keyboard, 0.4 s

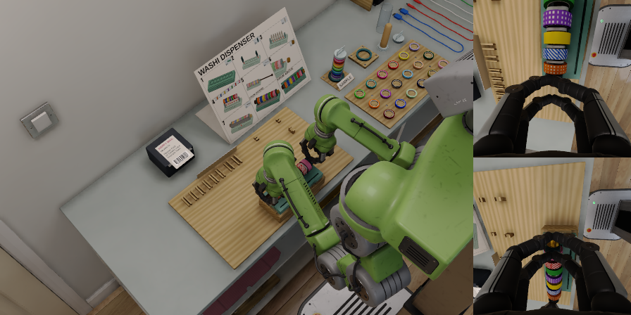R 181 1326 848, -10 99 10, 68 14 -72, 0, tips 19 -5 146, 18 8 146, -18 6 146, -18 -7 146. L 32 1332 712, -10 99 12, 68 15 -72, 0, tips 18 3 143, 18 -6 144, -18 -4 144, -18 4 144. Base. Camera 1462, -4 84 54, 100 5 0

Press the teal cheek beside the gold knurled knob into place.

R> d2 f11 s1 middle 0 1 0 L> d1 f7 s1 thumb 0 33 25 index 0 -43 40 middle 0 -44 41 ring 0 44 40
